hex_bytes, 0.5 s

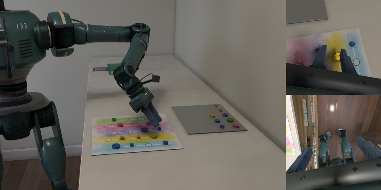R -446 229 880, 0 100 0, -90 0 -44, 110. L 49 454 1023, 56 82 -15, -26 0 -97, 34. Base. Camera 510, 0 33 95, 100 0 0

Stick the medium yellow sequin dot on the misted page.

800800800800800800000B4F34BA53800800800B0D800800800
